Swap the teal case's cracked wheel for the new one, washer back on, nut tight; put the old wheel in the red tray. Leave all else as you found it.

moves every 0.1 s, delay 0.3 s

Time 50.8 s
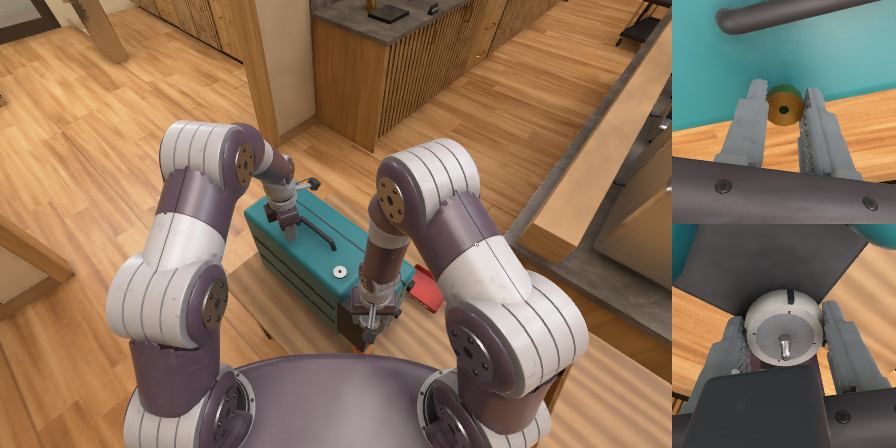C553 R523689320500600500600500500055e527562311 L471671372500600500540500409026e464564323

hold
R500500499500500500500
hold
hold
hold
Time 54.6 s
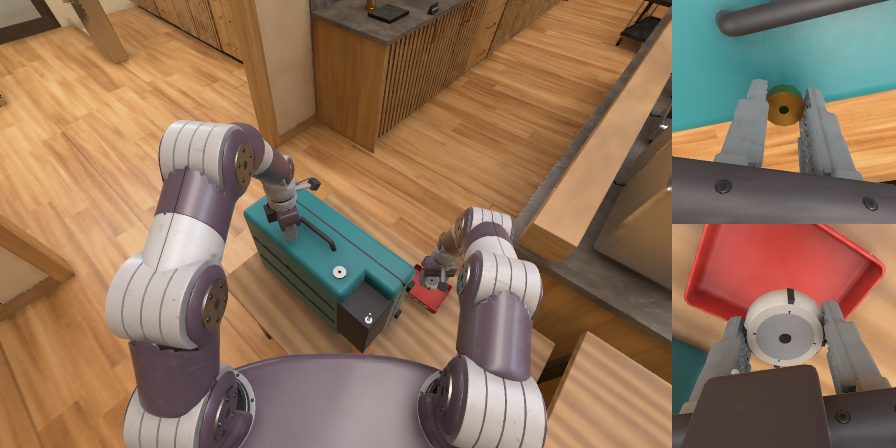C553 R583740370500600499600500500055e572623336 L471671371500600500540500409026e464564323

R499499499
hold
hold
hold
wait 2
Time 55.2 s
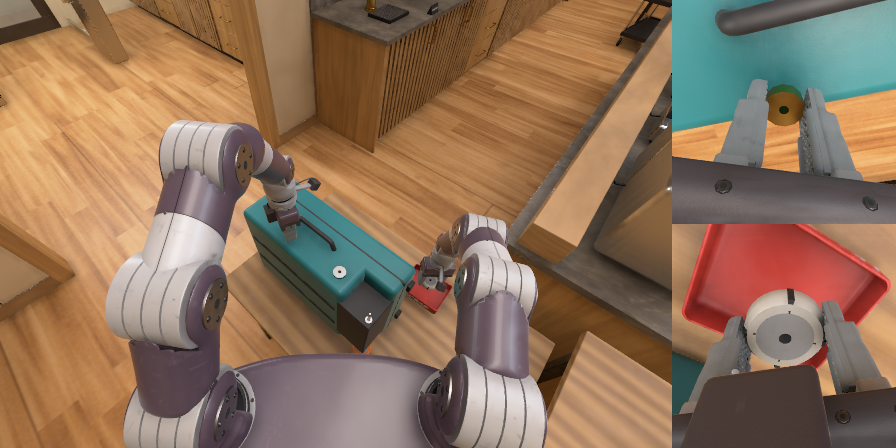C553 R583743371500600500600500500055e572626336 L471671371500600500540500409026e464564323

R499505500
R498512500
R498521500
R498526501
R498526501
R498521500
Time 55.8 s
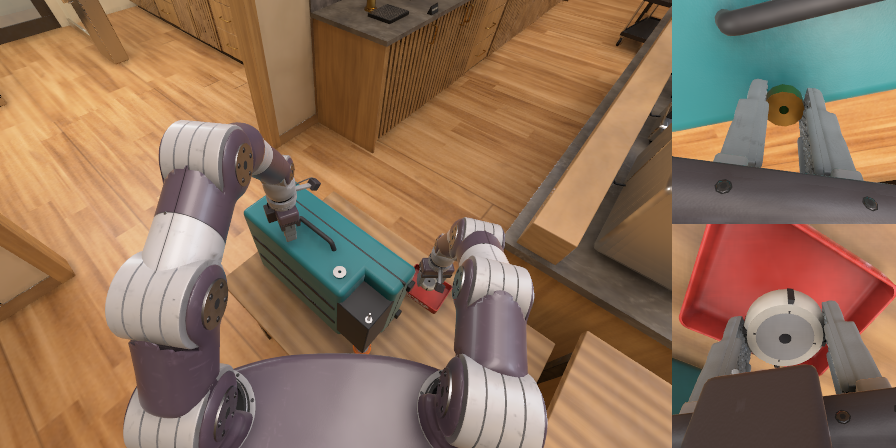C553 R583747372500600500600500500055e572629336 L471671371500600500540500409026e464564323

R499515499
R499511499
hold
hold
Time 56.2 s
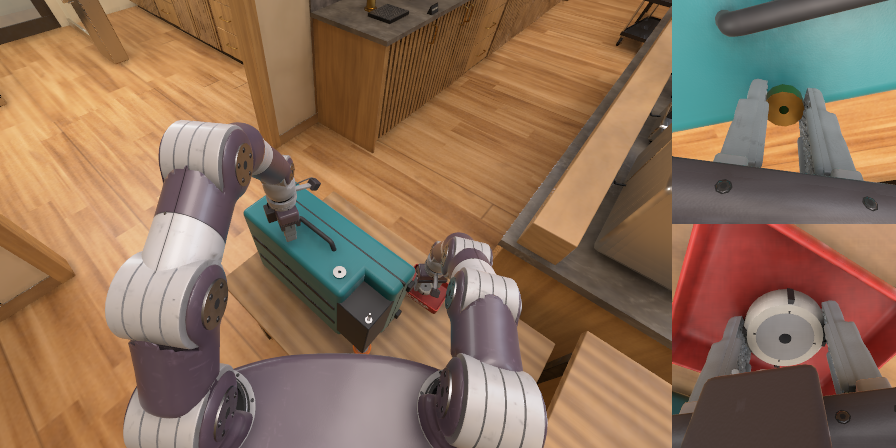C553 R582757372500600500600500500055e570642333 L471671371500600500540500409026e464564323

hold
R500499500500500500500
hold
hold
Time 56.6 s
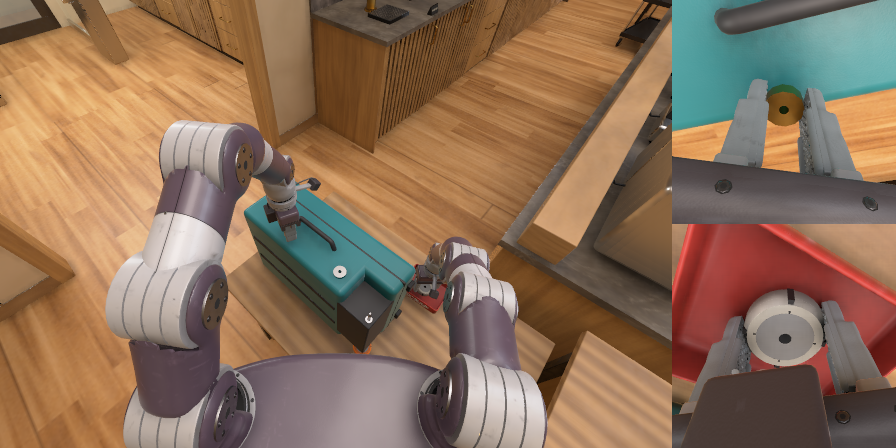C553 R582758373500600500600500500055e570646332 L471671372500600500540500409026e464564323

hold
hold
hold
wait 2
R500498499500500500513
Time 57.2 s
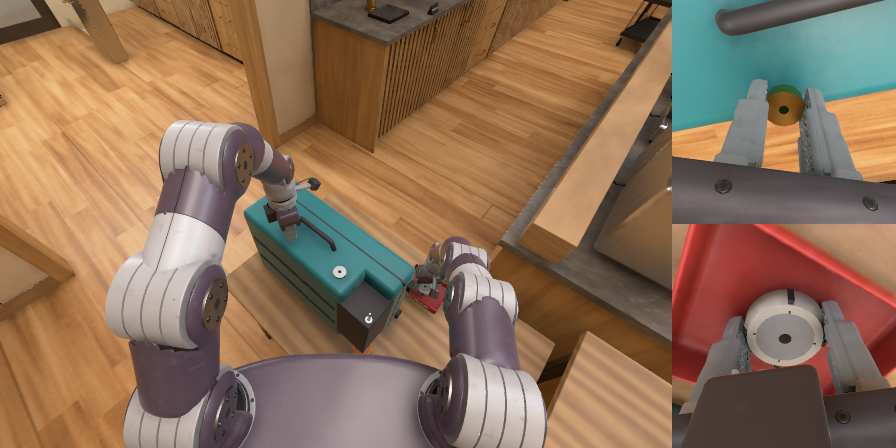C553 R582758373500600500600500500055e570645332 L471671371500600500540500409026e464564323

hold
R499499499
R499495498
R498489498500500501500
R499480497
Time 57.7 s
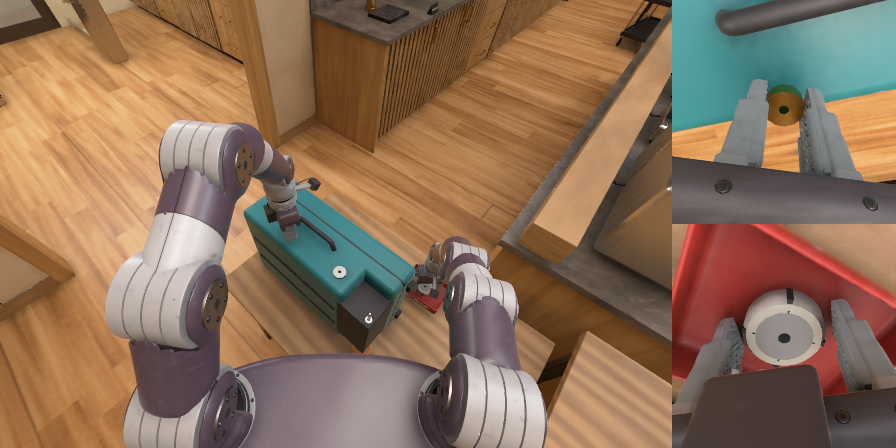C553 R582758373500600500600500500068e570645332 L471671371500600500540500409026e464564323

R500472496500500500503
R502470488500500500500
R505474474500501500505
R509479460499502501500
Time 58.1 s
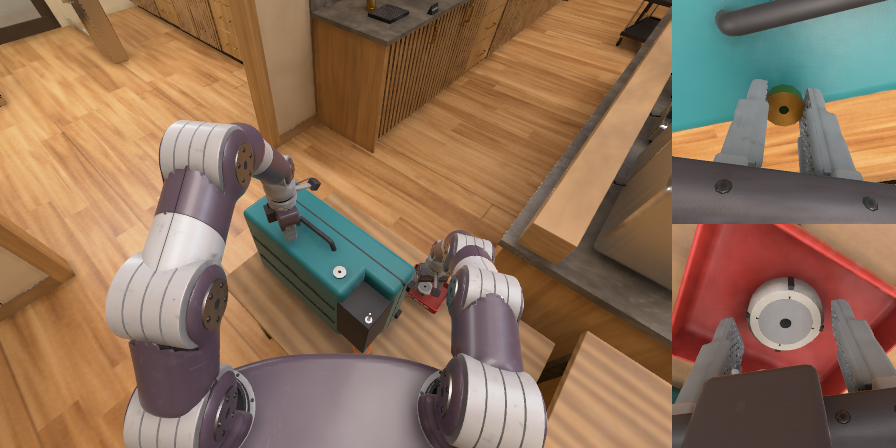C553 R582753372500600500600500500068e571640334 L471671371500600500540500409026e464564323

R511483450499503501504
R512485446499503500500 L500499499
R511486445499503500500
R511487446499503500500
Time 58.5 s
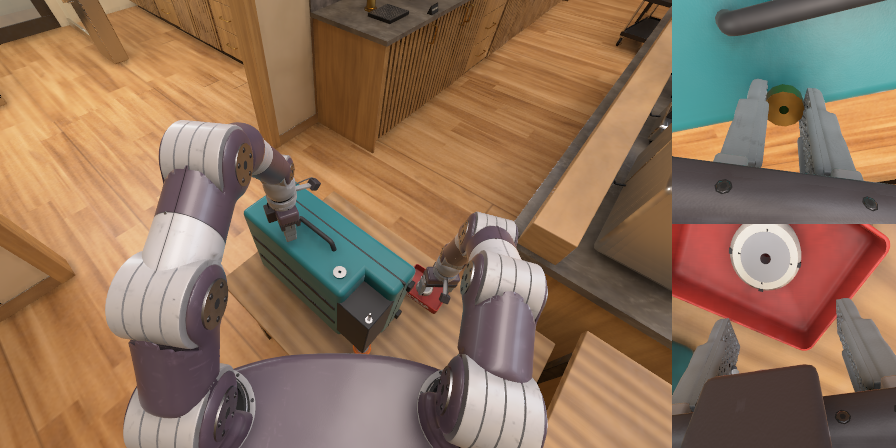C553 R585743360499600501600501499079e575623335 L471671371500600500540500409026e464564323

R512489445499503500500e520486473 Le500501500
R512493445500503500500e515492461
R512496444500503501503e511496453
R511499443500503501500e511500453
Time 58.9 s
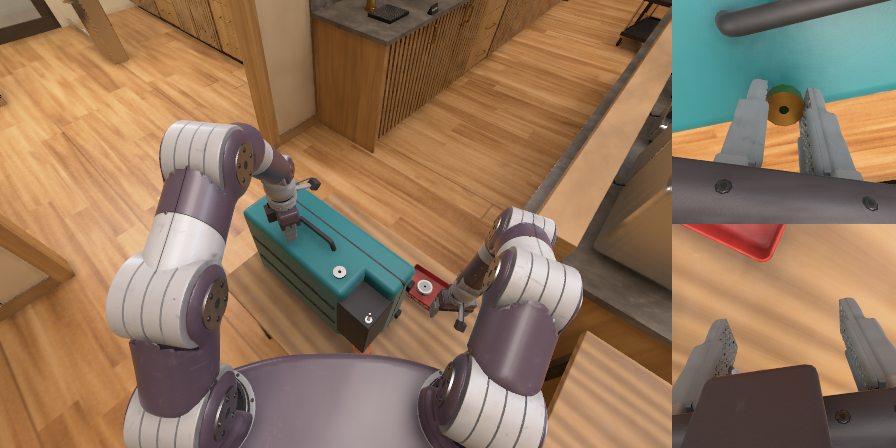C553 R590738339500600500600500494079e583613329 L471671372500600500541500409026e464564323

R511503443e513503456
R510507444500503500500e512507456 Le500500500
R510511445500503500500e512511457 Le501500501
R509513446500503500500e513513459 Le500500502
